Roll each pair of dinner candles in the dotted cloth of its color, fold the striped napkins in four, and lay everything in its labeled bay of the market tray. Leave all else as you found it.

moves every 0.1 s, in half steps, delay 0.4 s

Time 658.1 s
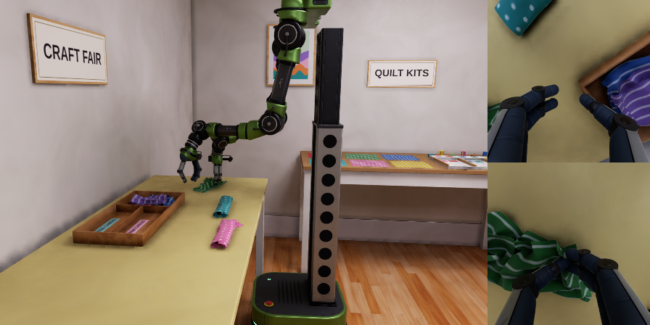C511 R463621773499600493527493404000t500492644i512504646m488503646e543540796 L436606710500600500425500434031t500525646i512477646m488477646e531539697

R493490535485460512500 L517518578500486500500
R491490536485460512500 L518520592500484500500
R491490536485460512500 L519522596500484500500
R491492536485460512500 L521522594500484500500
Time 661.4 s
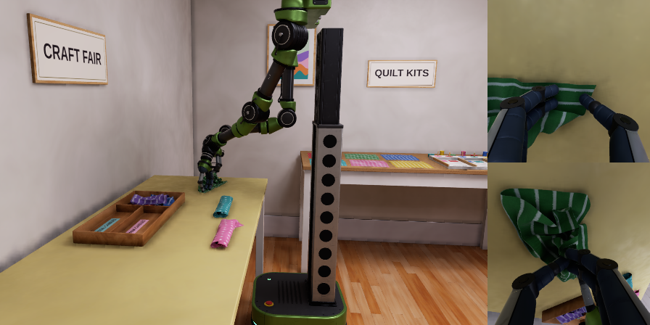C511 R457615792498593463588484455000t500492644i512504646m488503646e558541802 L450629755500600500457500410031t500525646i512477646m488477646e514529722

hold
Lt500496500i500503501m500503501
Lt500495500i500504501m500504501
Lt500495500m500505500
Lt500495500i500505500m500506500
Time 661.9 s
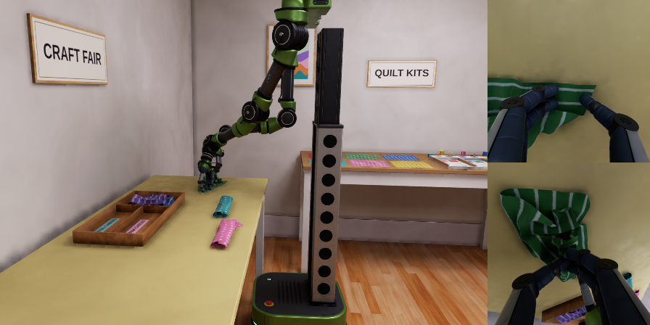C511 R457615792498593463588484455000t500492644i512504646m488503646e558541802 L450629755500600500457499410031t500525646i512477646m488477646e514529723

Lt500495500i500505500m500506500
Lt500495500i500505500m500505500
Lt500495500i500505500m500505500
Lt500495500i500505500m500505500
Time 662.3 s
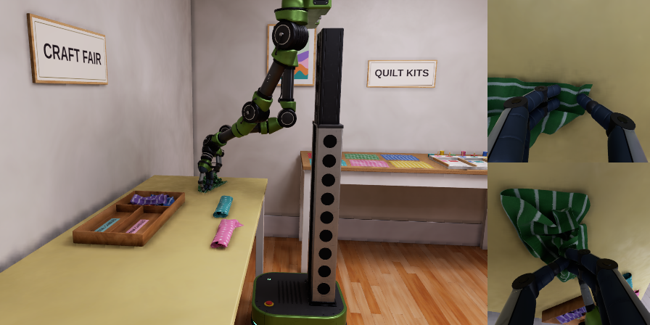C511 R457615792497593463588484455000t500492644i512504646m488503646e558541802 L450629756500600500457500410023t500520645i512480647m488480647e514529723

Lt500496500i500505500m500505500
Lt500496500i500505500m500505500
Lt500496500i500505500m500505500
Lt500496500i500504500m500505500
